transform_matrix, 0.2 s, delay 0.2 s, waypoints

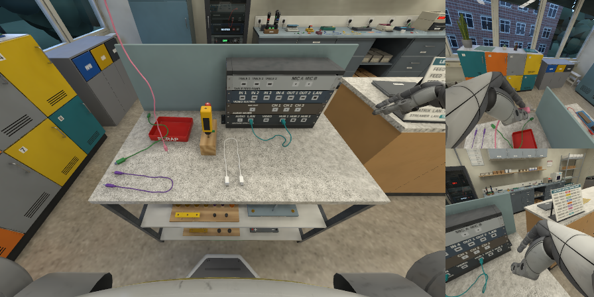R 520 -472 1162, 45 45 -77, 71 -70 0, 14, tips 15 29 134, 16 73 135, 7 47 80, -11 43 71. L 631 251 1422, 67 0 -74, 1 -100 0, 1, tips 16 -36 136, 19 -58 137, 7 -49 68, -11 -47 60. Base. Head 0 48. Camera 133 -2 1411, 67 0 -74, 0 -100 0
right matrix: 0.541 0.710 0.451 0.520 0.545 -0.704 0.455 -0.472 0.640 0.000 -0.768 1.162; gripper: 0.014; thumb: 0.015 0.029 0.134; index: 0.016 0.073 0.135; middle: 0.007 0.047 0.080; ring: -0.011 0.043 0.071
left matrix: 0.743 0.005 0.669 0.631 0.006 -1.000 0.000 0.251 0.669 0.004 -0.743 1.422; gripper: 0.001; thumb: 0.016 -0.036 0.136; index: 0.019 -0.058 0.137; middle: 0.007 -0.049 0.068; ring: -0.011 -0.047 0.060
base: 0.000 0.000 0.000
head: 0.001 0.836

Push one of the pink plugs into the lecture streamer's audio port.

right matrix: 0.541 0.710 0.452 0.520 0.545 -0.704 0.455 -0.472 0.641 0.001 -0.768 1.162; index: 0.016 0.072 0.135; ring: -0.011 0.044 0.071
left matrix: 0.745 0.005 0.667 0.602 0.007 -1.000 0.001 0.233 0.667 0.004 -0.745 1.423; gripper: 0.000; thumb: 0.022 -0.060 0.128; index: 0.021 -0.036 0.127
base: 0.000 0.000 0.001
head: 0.001 0.833
